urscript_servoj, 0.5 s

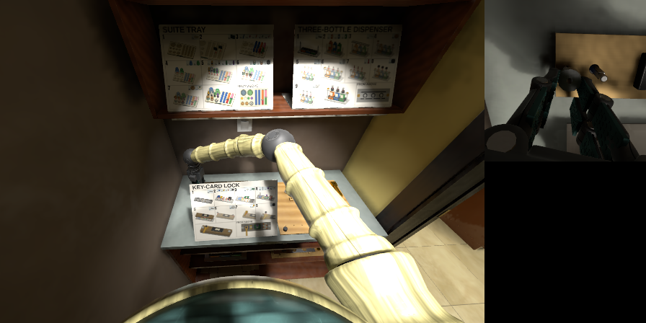R joints 91 -5 60 64 -75 -63 -100, 799 229 80, -1 0 -100, -26 -97 0, 26. Torso joints 834. Base. Camera 135 -4 841, 76 -3 -65, -5 -100 0
servoj([1.5815, -0.0793, 1.0441, 1.1230, -1.3091, -1.1082, -1.7450])
rq_move(195)
set_torso([0.834])
set_base([0.000, 0.000, 0.0000])

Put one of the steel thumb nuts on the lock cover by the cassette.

servoj([1.5717, -0.0965, 1.0383, 1.0924, -1.3098, -1.1037, -1.7537])
rq_move(215)
set_base([0.000, 0.000, -0.0003])
